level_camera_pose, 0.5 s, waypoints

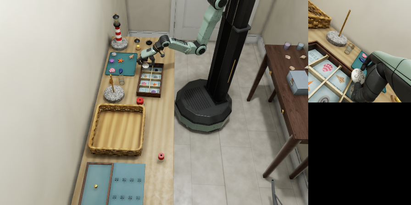R -71 1429 1499, -10 100 -2, -100 -10 0, 28, tips 21 24 129, 22 88 131, 8 54 76, -13 51 68. Base. Camera 1522, 0 79 62, 100 0 0
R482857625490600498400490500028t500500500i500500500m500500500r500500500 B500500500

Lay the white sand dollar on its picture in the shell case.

R494866623500600500402500522012t500506498i501492498
